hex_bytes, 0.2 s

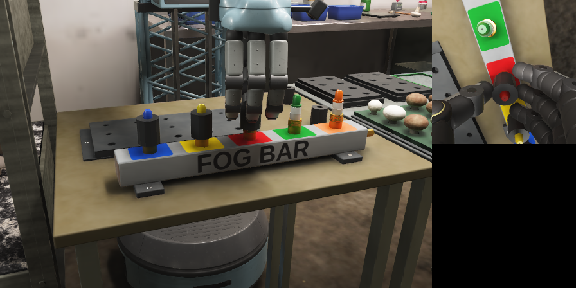R 55 184 601, 0 100 -2, 1 -2 -100, 28, tips 0 -25 176, 30 19 177, 0 26 179, -30 19 177. Camera 293, 0 39 92, 100 0 0

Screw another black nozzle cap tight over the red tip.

8047FF8037FD7F4C89EB080080A8048008008008007F47FA800800800
